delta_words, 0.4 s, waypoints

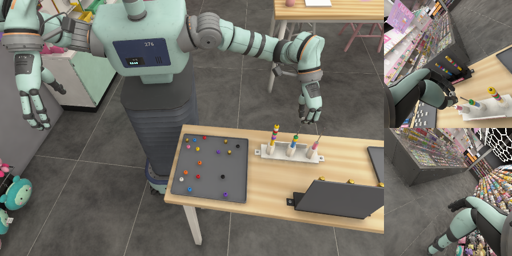R -323 341 348, 0 100 0, -3 0 -100, 81, tips 13 -10 103, 18 89 104, 3 90 105. L 287 579 474, 0 100 0, -27 0 96, 9, tips 13 -27 105, 20 -49 105, 6 -49 105. Base. Camera 1592, -7 78 62, 100 9 0

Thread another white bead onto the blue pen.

R right 0 L down 24 near 2 close 3t500499500i500501500m500501500
